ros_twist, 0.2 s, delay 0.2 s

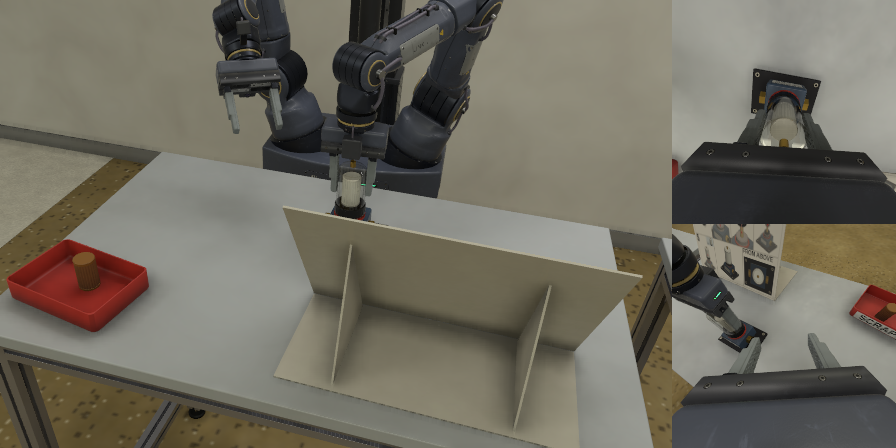R 503 -110 200, 66 39 -64, 51 -86 0, 68. L 522 75 112, 0 0 -100, -5 100 0, 52. Base. Camera 1467 231 668, -82 -16 -56, -22 97 5

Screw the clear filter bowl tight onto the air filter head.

right_twist: {linear: {x: 0.000, y: 0.000, z: 0.000}, angular: {x: 0.00, y: 0.00, z: 0.00}}
right_gripper: {position: 0.068}
left_twist: {linear: {x: -0.002, y: -0.002, z: -0.001}, angular: {x: 0.00, y: 0.00, z: -2.06}}
left_gripper: {position: 0.043}
cmd_vel: {linear: {x: 0.000, y: 0.000}, angular: {z: 0.00}}
